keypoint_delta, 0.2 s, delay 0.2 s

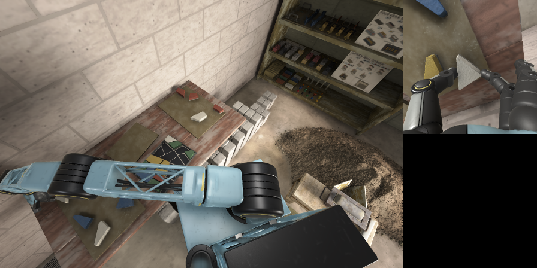R -769 947 178, -3 100 -1, -95 -3 -32, 48, tips 0 -37 176, 30 104 172, 0 34 178, -30 104 172. Base. Camera 1023, 0 85 52, 100 0 0

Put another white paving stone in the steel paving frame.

R556475515489498482512500525t500516496i500495503m500476493r500495503 B500500500
